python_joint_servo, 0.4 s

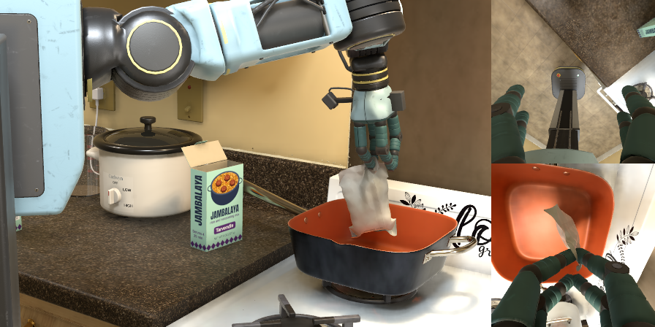R joints -17 104 0 74 -84 74 -152, 404 -660 189, 3 -20 -98, 74 -65 15, 0, tips 19 -2 129, 19 7 133, -19 5 131, -19 -5 131. L joints 134 2 -104 74 -45 93 -22, 407 -60 407, 0 0 -100, 0 -100 0, 112, tips 19 66 131, 19 -66 131, -19 -66 131, -19 66 131. Torso joints 832. Camera -814 -165 496, 95 -20 -24, -20 -98 2
right.servo_j([-0.289, 1.810, 0.007, 1.283, -1.460, 1.286, -2.650])
right.gripper.move(0.000)
right.move_thumb(0.019, -0.002, 0.129)
right.move_index(0.019, 0.007, 0.133)
right.move_middle(-0.019, 0.005, 0.131)
right.move_ring(-0.019, -0.005, 0.131)
left.servo_j([2.343, 0.029, -1.812, 1.287, -0.778, 1.619, -0.388])
left.gripper.move(0.112)
left.move_thumb(0.019, 0.066, 0.131)
left.move_index(0.019, -0.066, 0.131)
left.move_middle(-0.019, -0.066, 0.131)
left.move_ring(-0.019, 0.066, 0.131)
torso.move(0.832)

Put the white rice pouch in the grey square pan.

right.servo_j([-0.287, 1.673, -0.143, 1.300, -1.487, 1.162, -2.592])
right.move_thumb(0.018, 0.017, 0.118)
right.move_index(0.019, -0.028, 0.108)
right.move_middle(-0.019, -0.026, 0.110)
right.move_ring(-0.019, 0.026, 0.110)
left.servo_j([2.346, 0.029, -1.810, 1.292, -0.776, 1.619, -0.385])
